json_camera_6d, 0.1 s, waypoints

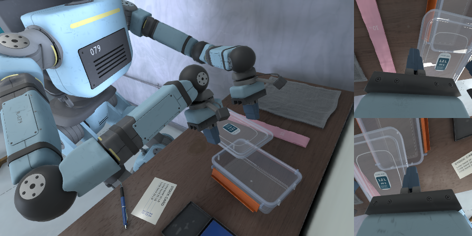R 101 57 584, 33 90 29, -81 43 -40, 0. L 235 -9 649, 27 93 26, -84 36 -41, 0. Camera 514, -10 -81 -58
{"right": {"position": [0.101, 0.057, 0.584], "rotation": [0.481, 0.102, -0.871, -0.811, 0.430, -0.397], "gripper": 0.000}, "left": {"position": [0.235, -0.009, 0.649], "rotation": [0.477, 0.104, -0.873, -0.835, 0.364, -0.412], "gripper": 0.000}}

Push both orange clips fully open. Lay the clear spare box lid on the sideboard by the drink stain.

{"right": {"position": [0.094, 0.038, 0.611], "rotation": [0.509, 0.093, -0.856, -0.780, 0.471, -0.412], "gripper": 0.000}, "left": {"position": [0.221, -0.022, 0.671], "rotation": [0.504, 0.094, -0.859, -0.822, 0.358, -0.443], "gripper": 0.000}}
